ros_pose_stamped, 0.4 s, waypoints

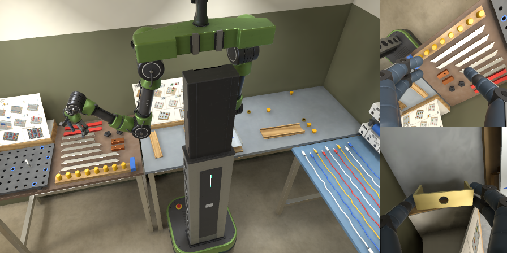R 530 -173 113, 0 0 -100, -98 21 0, 79, tips 0 -48 145, 12 48 147, -12 48 147. L 151 635 379, 0 0 -100, 67 74 0, 64, tips 0 41 145, 12 -40 146, -12 -40 146. Base. Camera -1062 320 1423, 71 -17 -68, -25 -97 -2
right_pose: {position: {x: 0.5296, y: -0.1733, z: 0.1132}, orientation: {x: -0.629, y: 0.778, z: -0.002, w: 0.001}}
right_gripper: {position: 0.0788}
right_thumb: {thumb_x: 0.0000, thumb_y: -0.0482, thumb_z: 0.1452}
right_index: {index_x: 0.0115, index_y: 0.0477, index_z: 0.1467}
right_middle: {middle_x: -0.0115, middle_y: 0.0479, middle_z: 0.1466}
left_pose: {position: {x: 0.1514, y: 0.6352, z: 0.3789}, orientation: {x: -0.360, y: -0.933, z: 0.001, w: 0.001}}
left_gripper: {position: 0.0637}
left_thumb: {thumb_x: 0.0000, thumb_y: 0.0410, thumb_z: 0.1452}
left_index: {index_x: 0.0115, index_y: -0.0399, index_z: 0.1465}
left_middle: {middle_x: -0.0115, middle_y: -0.0398, middle_z: 0.1464}
base: {forward: 0.0000, left: 0.0000, turn_left: 0.000}

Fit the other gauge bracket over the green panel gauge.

right_pose: {position: {x: 0.4122, y: -0.1962, z: 0.1718}, orientation: {x: -0.410, y: 0.912, z: 0.003, w: -0.001}}
right_gripper: {position: 0.0637}
right_thumb: {thumb_x: 0.0000, thumb_y: -0.0326, thumb_z: 0.1442}
right_index: {index_x: 0.0115, index_y: 0.0342, index_z: 0.1457}
right_middle: {middle_x: -0.0115, middle_y: 0.0353, middle_z: 0.1456}
left_pose: {position: {x: 0.1512, y: 0.6352, z: 0.3789}, orientation: {x: -0.360, y: -0.933, z: 0.001, w: 0.002}}
left_gripper: {position: 0.0640}
left_thumb: {thumb_x: 0.0000, thumb_y: 0.0412, thumb_z: 0.1452}
left_index: {index_x: 0.0115, index_y: -0.0397, index_z: 0.1465}
left_middle: {middle_x: -0.0115, middle_y: -0.0397, middle_z: 0.1464}
base: {forward: 0.0000, left: 0.0001, turn_left: 0.000}
